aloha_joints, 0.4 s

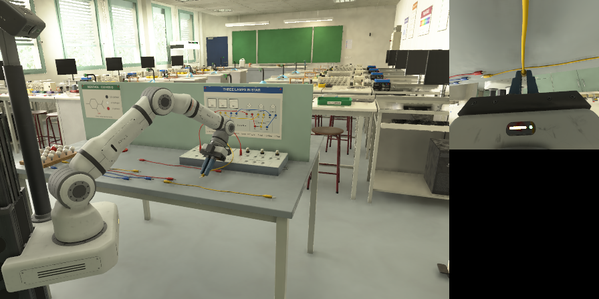R joints -27 50 71 -6 101 -9, 531 218 47, -55 -40 -73, 61 -79 -2, 10. Torso joints 432. Base. Camera 260 -1012 525, 27 92 -29, 96 -29 -3
[-0.477, 0.879, 1.233, -0.104, 1.770, -0.165, 0.09, 0.432, 0.000, 0.000, 0.000]

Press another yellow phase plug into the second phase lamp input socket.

[-0.426, 0.750, 1.169, -0.049, 1.591, -0.337, 0.00, 0.432, 0.000, 0.000, 0.000]
